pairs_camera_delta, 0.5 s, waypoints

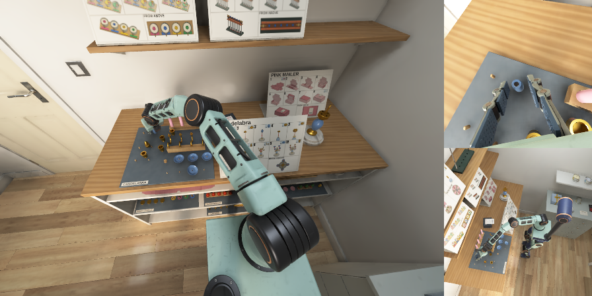R -429 -116 931, -38 16 91, 74 -53 41, 41. Base. Head -7 53. Camera 714, 0 -60 -80

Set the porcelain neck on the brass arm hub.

position x=+0 y=+0 z=+0 grip=-32 | base forward=+0 left=+0 turn_left=+0.0
